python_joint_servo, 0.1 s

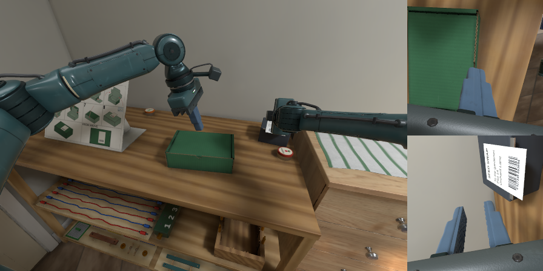R joints 104 19 -115 77 34 -49 1, 726 -94 162, 92 1 -39, -39 -3 -92, 24. L joints 102 40 -82 90 102 -87 139, 520 144 196, 16 -27 -95, -98 3 -17, 0. Torso joints 263. Base. Head 15 33. Camera 116 23 432, 81 21 -54, 25 -97 0
right.servo_j([1.810, 0.334, -2.005, 1.341, 0.601, -0.857, 0.011])
right.gripper.move(0.024)
left.servo_j([1.778, 0.704, -1.436, 1.577, 1.774, -1.523, 2.427])
left.gripper.move(0.000)
torso.move(0.263)
base.move(0.000, 0.000, 0.000)
head.move(0.258, 0.568)

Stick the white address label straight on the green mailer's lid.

right.servo_j([1.797, 0.316, -2.009, 1.330, 0.673, -0.949, 0.047])
left.servo_j([1.778, 0.703, -1.435, 1.576, 1.774, -1.524, 2.427])
head.move(0.255, 0.569)
